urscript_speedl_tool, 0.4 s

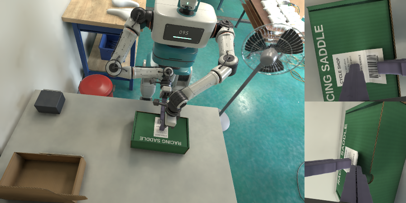R 165 868 507, -6 45 -89, 3 89 45, 0. L 161 870 445, -11 99 -3, 8 4 100, 0. Base. Camera 1781, 10 81 57, 99 -12 0

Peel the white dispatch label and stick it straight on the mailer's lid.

speedl(in_tool([0.000, 0.000, -0.002, -0.02, 0.00, 0.00]), a=5) # right
rq_move(232) # right
speedl(in_tool([0.000, 0.000, 0.000, 0.00, 0.00, 0.00]), a=5) # left
rq_move(255) # left
set_base([0.000, 0.000, 0.000])
